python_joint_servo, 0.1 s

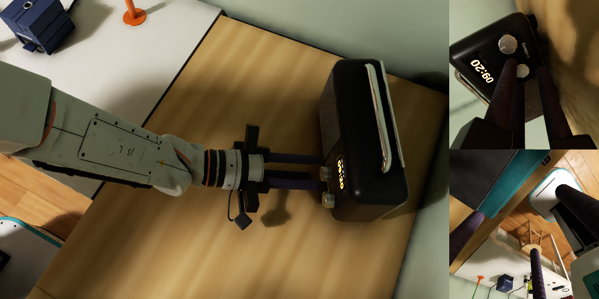R joints 125 19 78 111 92 95 -123, 432 52 1119, 0 0 -100, 0 -100 0, 116. L joints 110 18 -19 89 -16 67 -107, 748 609 906, 87 45 -21, -26 7 -96, 34. Torso joints 760. Camera 727 366 1463, -22 36 -91, 89 46 -4
right.servo_j([2.178, 0.336, 1.364, 1.941, 1.609, 1.664, -2.148])
right.gripper.move(0.116)
left.servo_j([1.913, 0.312, -0.332, 1.549, -0.285, 1.174, -1.869])
left.gripper.move(0.034)
torso.move(0.760)

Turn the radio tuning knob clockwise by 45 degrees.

right.servo_j([2.177, 0.336, 1.364, 1.941, 1.608, 1.663, -2.148])
left.servo_j([1.951, 0.353, -0.295, 1.600, -0.350, 1.203, -1.783])
